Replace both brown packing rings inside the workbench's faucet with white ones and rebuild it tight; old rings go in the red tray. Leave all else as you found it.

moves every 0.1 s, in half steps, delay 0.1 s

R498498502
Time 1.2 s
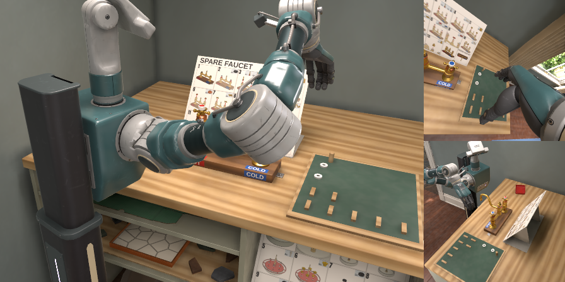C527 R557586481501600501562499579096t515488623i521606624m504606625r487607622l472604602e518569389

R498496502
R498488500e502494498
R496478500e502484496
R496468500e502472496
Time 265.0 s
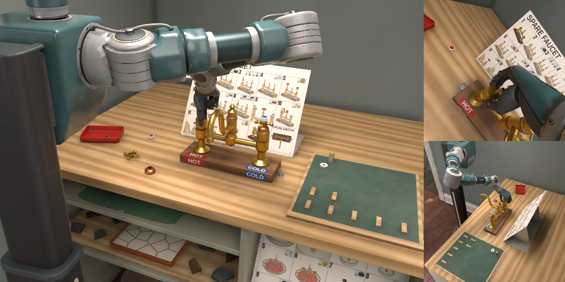C527 R494632541501600500490500599031t516524624i524569625m507569625r490542556l478542551e544549458

R498502496500438502500e494460503
R500500498500446502500e491464513
R500500498500452502500e495490510
R500500500500456502500e504522496
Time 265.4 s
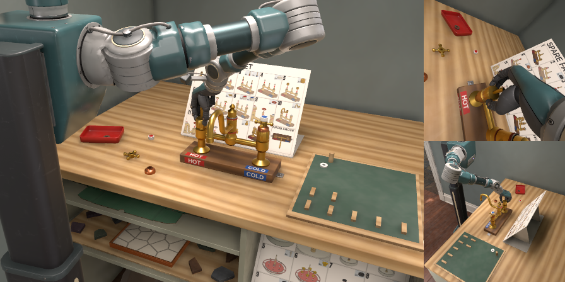C527 R494632541500600500450500587031t515524624i524569625m507570625r490543556l478542551e543543459

R498500500500456502500e509542491
R498500500498450500500e509558495
R498500500498436500500
R498500500500424502500e497558524
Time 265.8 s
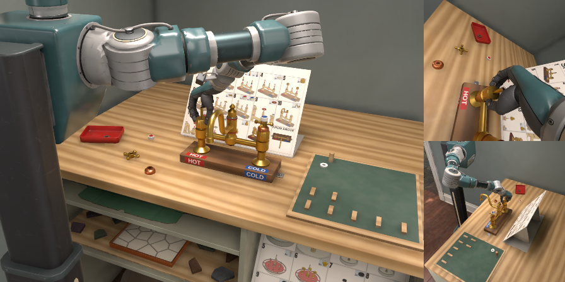C527 R494632541501600500422501562031t515524624i524569625m507570625r490543556l478542551e544553459

R498500500500412502500
R498500500500402502500
R496500500500396500500
R496500500500396500500e461510584
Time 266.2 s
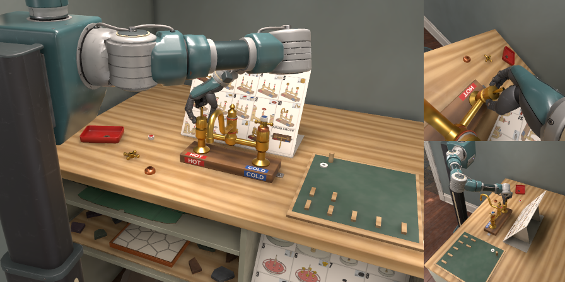C527 R495632541500600500400500507031t516524624i524569625m507569625r490543556l478542551e542560467

R498498500498396500500
R498498500498394500500e449504583
R496498500498394498500e445496581
R496498500500394498500e446482571
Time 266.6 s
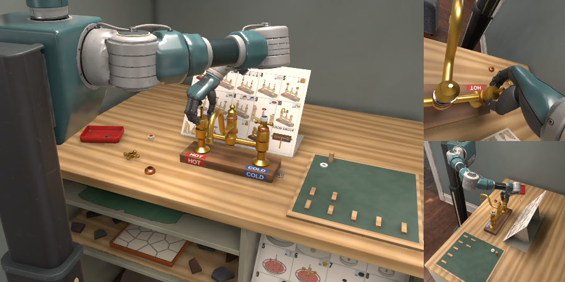C527 R494632541499600501430500429031t516523624i524569625m507569625r490543556l478542551e530561487

R498498500500394498500
R498498500498396498500e454490552
R498498500498396498500
R496498500500396498500e471482529
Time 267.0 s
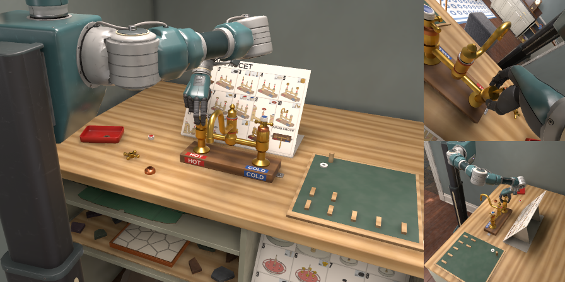C527 R494632541499600500499500400031t516524624i524569625m507569625r490543556l478542551e522558497

R498498500500424498500
R496498500500466498500
hold
R498498498
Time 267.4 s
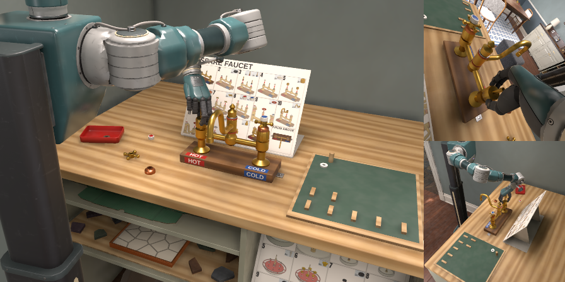C527 R494632541499600500533500405031t516523624i524569625m507569625r490543556l478542551e520556499

Rt501514497i499492499m499493498
Rt500507499i499497499m500497499
Rt500499500i500501500m501500500
Rm500501500
Rt500499500i500502500m500502500
Rt500499500i500502500m500503500
Rt500497500i500504500m500504500
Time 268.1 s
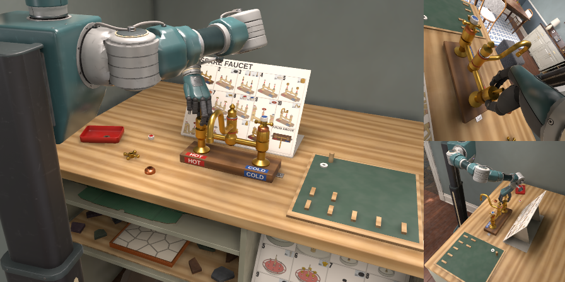C527 R494632541500600500533500405036t516521624i524571625m507572625r490543556l478542551e520556499

Rt500496500
Rt500498500i500503500m500502500r500499502l500499501
Rr500498504l500498504
Rt499500500r500497505l501497504
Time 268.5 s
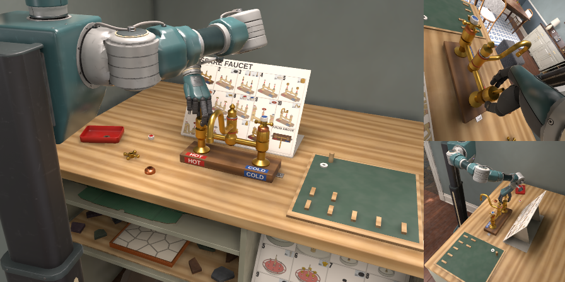C527 R494632541500600500533500405042t516518624i524575625m507575625r490542557l478541552e520556499

R496498500500530500500r500499506l501499505
R496500500500572498500
R498500498500598498500r500500504l500500503e520516480
R498500496500604500500
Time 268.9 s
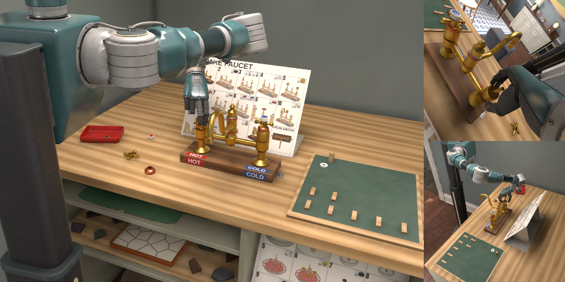C527 R494632541501600500489500401042t515518624i524575625m507575625r490541564l479539557e522558497

R498498498500604500500r500500502l500500502e536512460
R496500498500604500500
R496498498502604500500r500500501e549502437
R496498498502604500500
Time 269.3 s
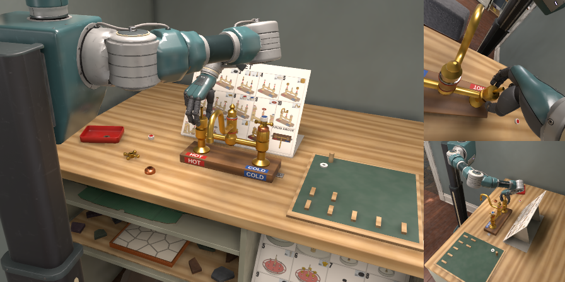C527 R494632541501600500423500436042t515518624i524575625m507575625r490541566l478539559e531560486

R496498498502604500500e548496423
R496500498502604500500
R496500498502604500500
R496500498502604500500e535486419
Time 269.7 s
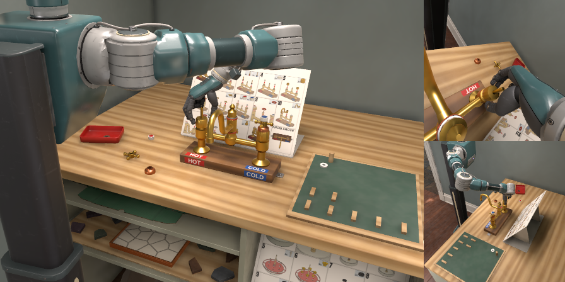C527 R495632541501600499400501507042t515518624i524575625m507575625r490540566l478539559e540559469

R496496498502596500500
R496498498502584498500e516472447
R496500498502576498500
R496498500502568500500e504466476
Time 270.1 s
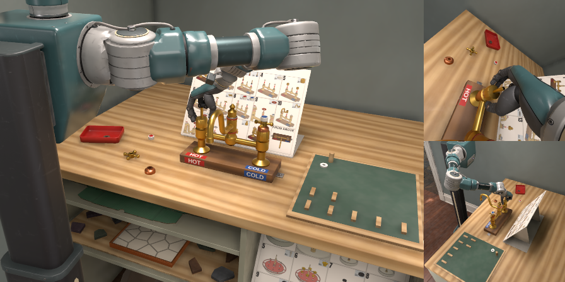C527 R495632541501600499421501561042t515518624i524575625m507575625r490540566l478539559e544555460

R494498497500560500500e501480486
R494498497500556500500e504502484
R494498497500558500500e508528477
R496498498500564500500e506544485
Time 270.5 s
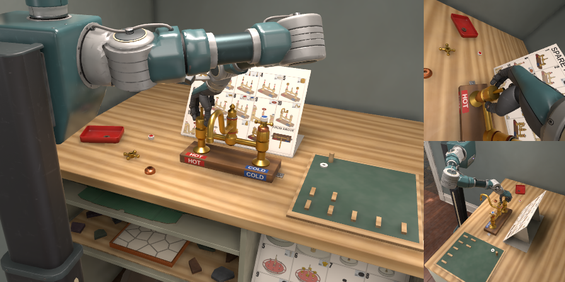C527 R494632541500600499454500589042t515518624i524575625m507575625r490540566l478539559e545551456

R498500498500570498500
R498498502502574498500
R496498504502584498500
R498498502500596498500e481514562
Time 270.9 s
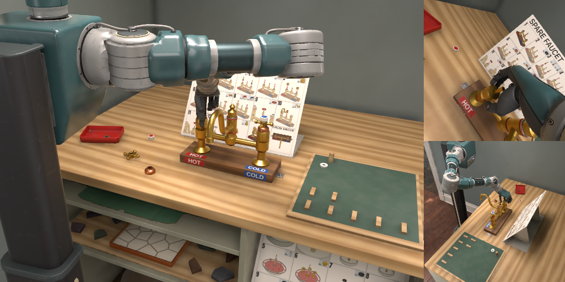C527 R494632541499600500514500599042t515518624i524575625m507575625r490540566l478539559e545560458

R498498500500602498500
R498498500500604498500e467514587
R496500498498604498500
R496500498498604498500e452516590
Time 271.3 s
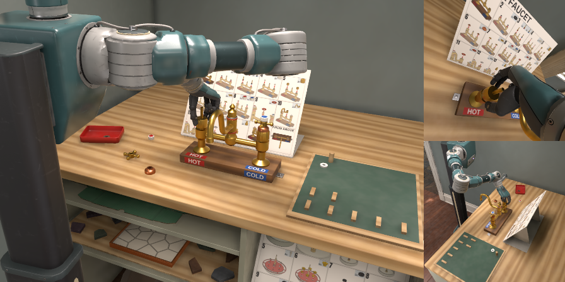C527 R495632541499600501572500570042t515518624i524575625m507575625r490540566l478539559e540562470

R496500498498606498500
R498498500498606498500e450508573
R498500498496604498500e448476571
R498498498496594498500e453452561
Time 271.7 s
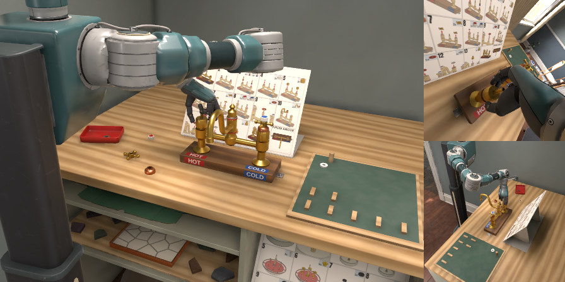C527 R494632541499600501600501491042t515518624i524575625m507575625r490540566l478539559e528563490

R496496498498558498500
R496496498498522500500
R498498496
hold
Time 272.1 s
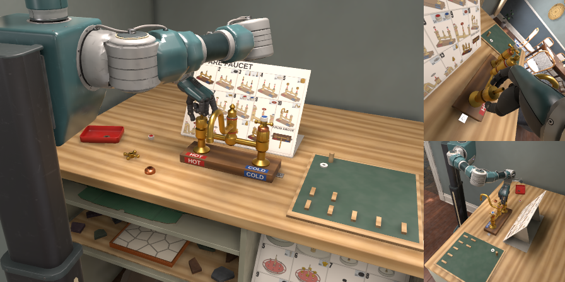C527 R494632541500600500594500465042t515518624i524575625m507575625r490540566l478539559e524560494

Rt500503500i500496500m500496500
Rt500505500i500495500m500495500
Rt500505500i500495500m500495500
Rt500504500i500495500m500495500
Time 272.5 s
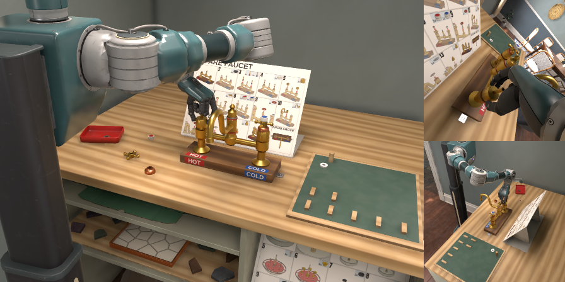C527 R494632541500600500594500465035t515521624i524571625m507571626r490540566l478539559e524560495

Rt500499500i500495500m500499500
Rt500501500i500499500m499498500
Rt501509498i499497499m499496498r500500499l501500499
Rt501515497i499495498m499493497r500500497l501500497
R496498500500490500500t501513498m500494498e502490500
R498498498500454500500i499494498m500493498r500500497e511466487
